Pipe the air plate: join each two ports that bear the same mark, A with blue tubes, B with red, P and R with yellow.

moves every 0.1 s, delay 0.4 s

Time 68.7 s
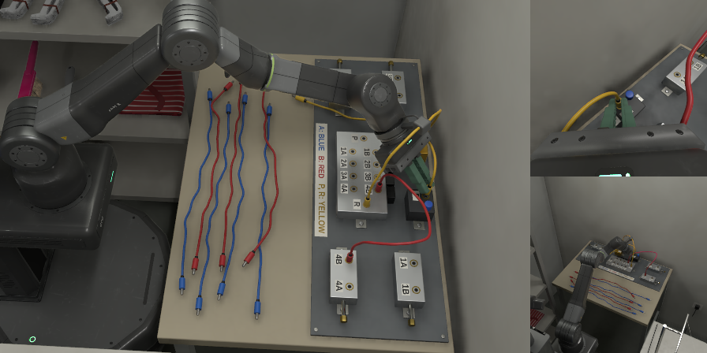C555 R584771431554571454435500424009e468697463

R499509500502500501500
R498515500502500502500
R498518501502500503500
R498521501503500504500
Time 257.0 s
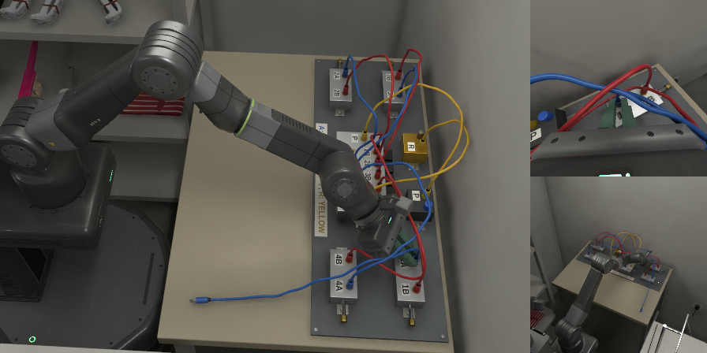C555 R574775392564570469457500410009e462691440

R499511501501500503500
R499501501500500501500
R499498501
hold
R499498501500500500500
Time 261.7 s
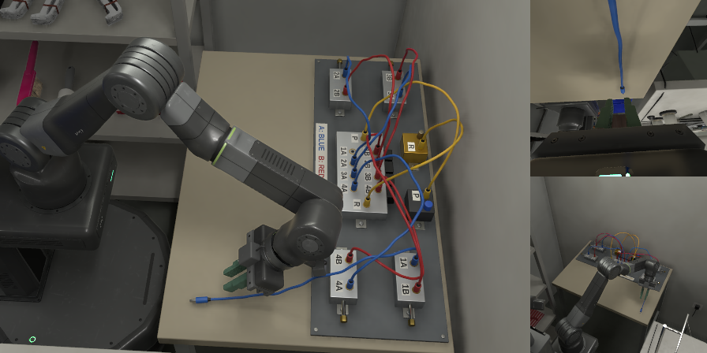C555 R484773378434575497504500400020e453687426

hold
hold
hold
R488504501500499500500
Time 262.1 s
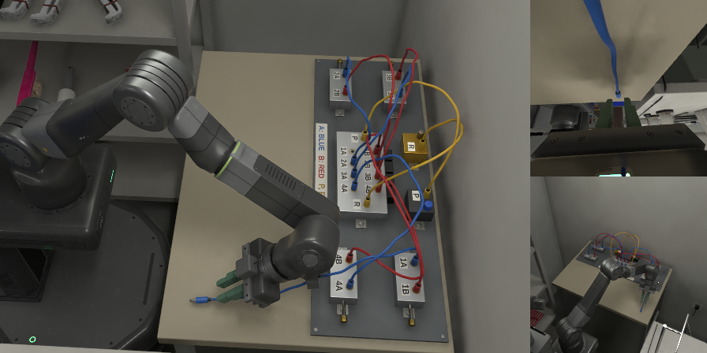C555 R481778376429571496506501400020e457691424

R478509500
R478511500499499499500
R484513500
R490512501500500500500
R495509501
R498504501
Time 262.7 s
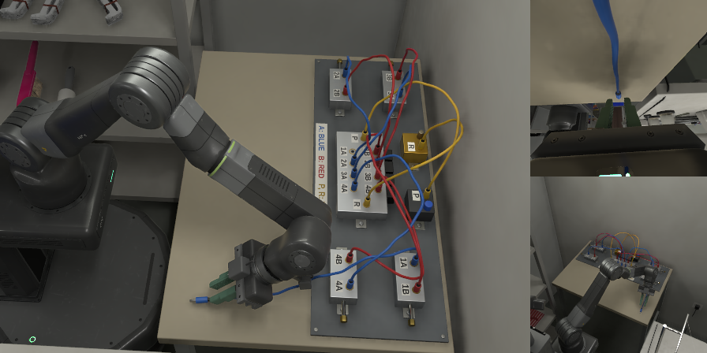C555 R476780376429571495507501400020e455689424

hold
R499500501500500500480
hold
hold
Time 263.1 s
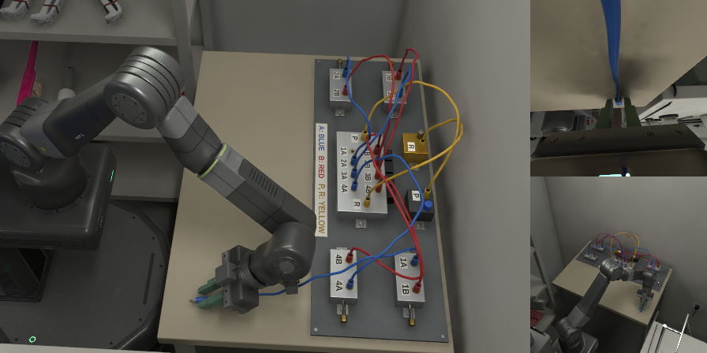C555 R472786376430571495508500400020e454689423

hold
hold
hold
R499492501
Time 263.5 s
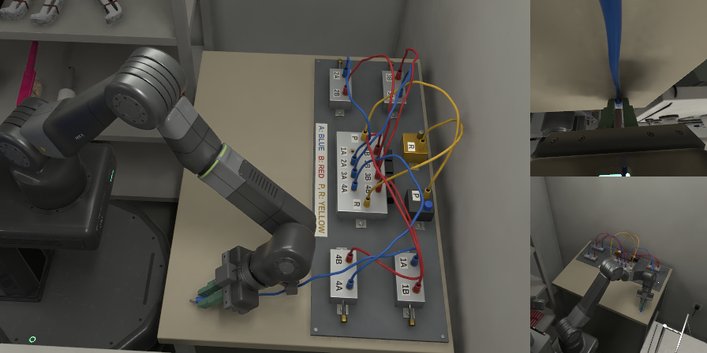C555 R472786376430571495508500400011e454689423

R499483501500501498500
R502469504500502493500
R505460510500504487500
R512463521500505484500
R520472532500505482500
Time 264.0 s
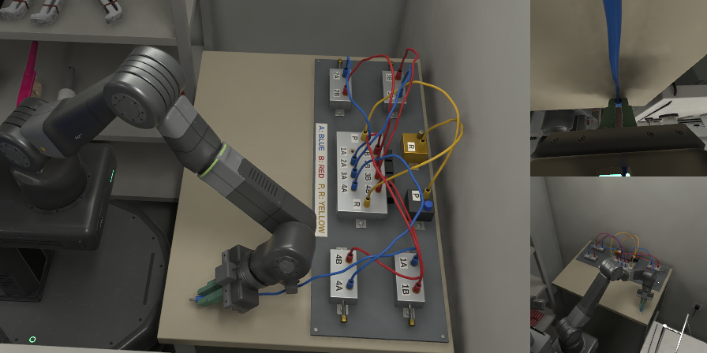C555 R472784376430571495507500400011e454688423

R526483539500505482500
R527492542500506482500
R528496543500506482500
R527496543499506481500
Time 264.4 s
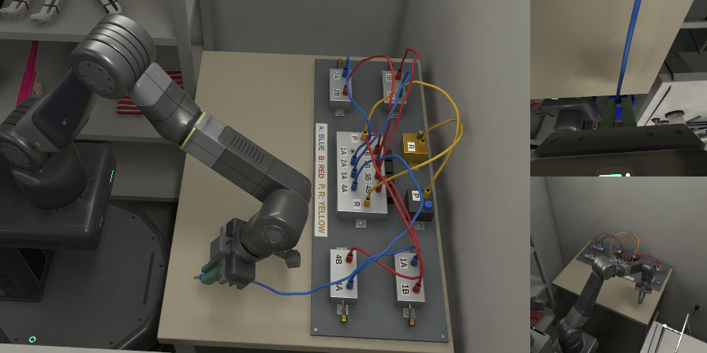C555 R476769383445584499501499400011e443677428

R527495542499505481500
R527495542498505482500
R528496543498506482500
R528496543498506481500
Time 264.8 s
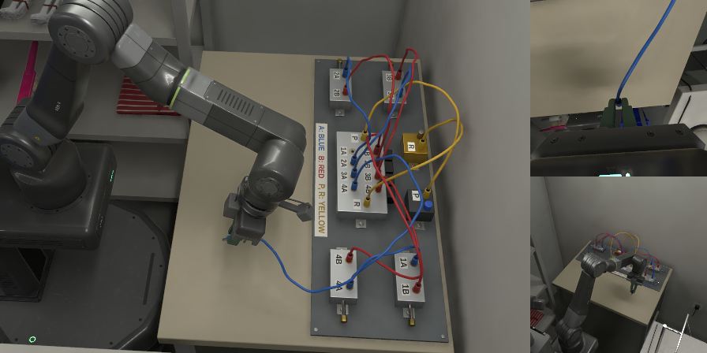C555 R488766401470595502493499400011e435669439

R527496542497505481500
R527496542496505482500
R527496542496505482500
R527496542496505482500
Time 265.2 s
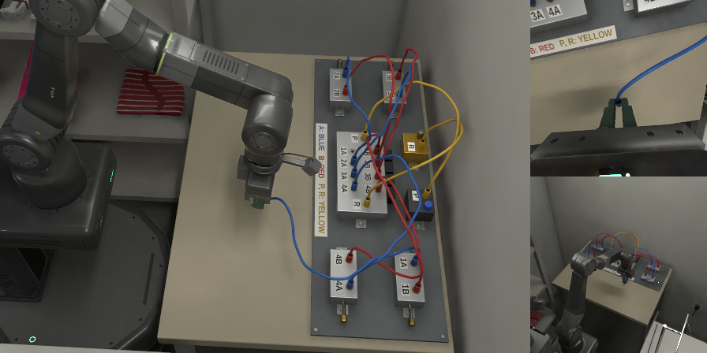C555 R501764420497600500484500401011e426663448

R528496542495506482500
R528496541495506482500
R529497540495505482500
R531497538494505483500
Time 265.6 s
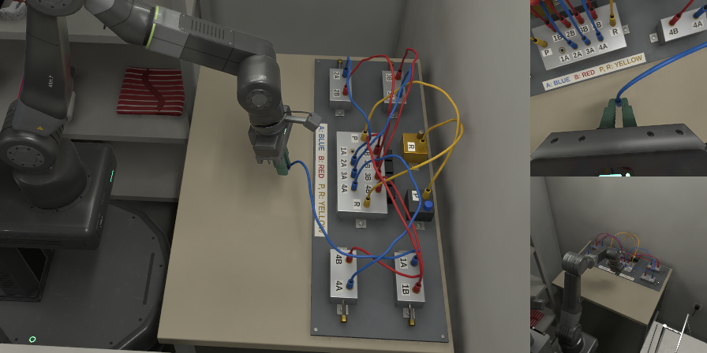C555 R513762439524597493476499403011e420660456

R538499530494504483500
R545503518494504484500
R543513502495503487500
R536521491496501491500
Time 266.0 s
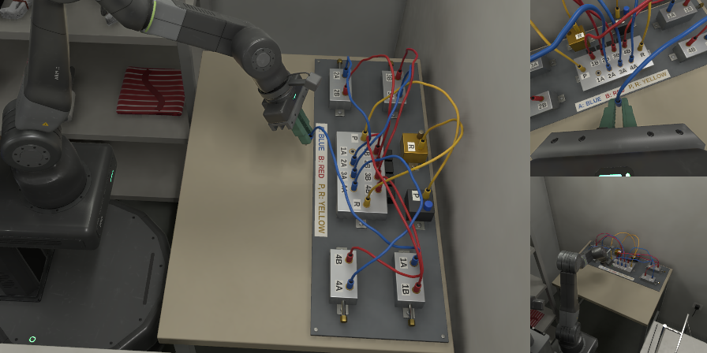C555 R526761457548586483467500406011e420660464

R523521488498500495500
R511516492
R504508495
R501503497
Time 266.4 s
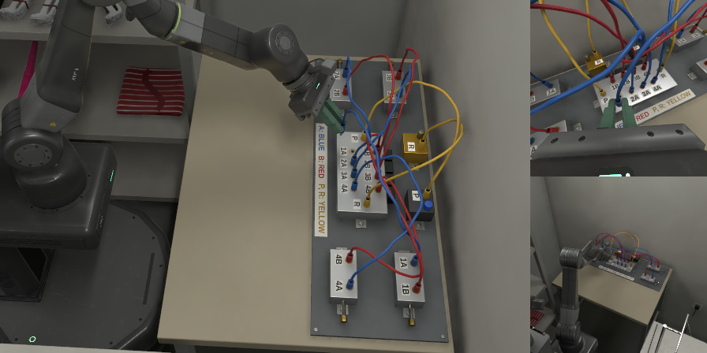C555 R544765463563573473461500408011e433667470

hold
hold
hold
hold
